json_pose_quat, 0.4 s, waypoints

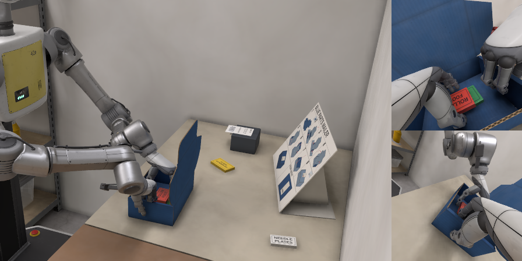R 650 -159 821, 8 11 -99, -8 99 10, 4, tips 17 40 133, 24 61 134, 6 60 134, -11 47 60. L 668 -43 814, 6 -24 -97, -100 -5 -5, 64, tips 12 -10 134, 25 -90 135, 7 -90 135, -11 -91 132. Base. Camera 1142 -1299 1696, -25 87 -43, 95 30 5
{"right": {"position": [0.650, -0.159, 0.821], "rotation": [0.044, -0.037, 0.997, 0.053], "gripper": 0.004, "thumb": [0.017, 0.040, 0.133], "index": [0.024, 0.061, 0.134], "middle": [0.006, 0.060, 0.134], "ring": [-0.011, 0.047, 0.060]}, "left": {"position": [0.668, -0.043, 0.814], "rotation": [0.064, 0.716, -0.687, 0.106], "gripper": 0.064, "thumb": [0.012, -0.010, 0.134], "index": [0.025, -0.090, 0.135], "middle": [0.007, -0.090, 0.135], "ring": [-0.011, -0.091, 0.132]}, "base": [0.000, 0.000, 0.000]}

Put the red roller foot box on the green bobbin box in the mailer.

{"right": {"position": [0.650, -0.159, 0.818], "rotation": [0.040, -0.036, 0.997, 0.054], "gripper": 0.000, "thumb": [0.023, 0.063, 0.124], "index": [0.022, 0.049, 0.129], "middle": [0.005, 0.048, 0.127]}, "left": {"position": [0.668, -0.043, 0.849], "rotation": [0.037, 0.718, -0.683, 0.130], "gripper": 0.071, "thumb": [0.011, -0.005, 0.134], "index": [0.025, -0.096, 0.135], "middle": [0.006, -0.096, 0.135], "ring": [-0.011, -0.097, 0.132]}}
